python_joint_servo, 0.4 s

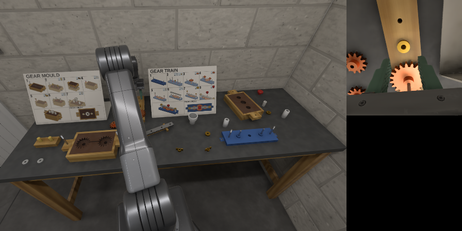R joints -3 62 46 0 72 14, 748 -24 104, 0 0 -100, -18 -98 0, 40. Torso joints 458. Base. Camera -87 -23 705, 70 -20 -69, -27 -96 0
arm.servo_j([-0.061, 1.081, 0.797, -0.003, 1.265, 0.241])
arm.gripper.move(0.040)
torso.move(0.458)
base.move(0.000, 0.000, 0.000)

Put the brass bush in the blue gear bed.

arm.servo_j([-0.061, 1.129, 0.802, -0.003, 1.212, 0.241])
